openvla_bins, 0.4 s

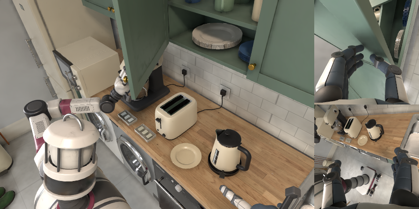R 241 252 591, 4 -1 100, 90 43 -3, 126, tips 0 -75 145, 23 74 147, 0 74 147, -23 74 147. L -78 -158 1032, 67 -67 -32, 60 24 76, 14, tips 0 17 145, 23 -15 147, 0 -15 146, -23 -15 147. Camera 2045, -8 -75 -66

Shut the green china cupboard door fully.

128 128 128 128 128 128 255 128 128 128 128 128 128 128 128 128 128 128 128 198 135 113 121 102 134 29 128 128 128 128 128 128 128 128 128 128 128 128
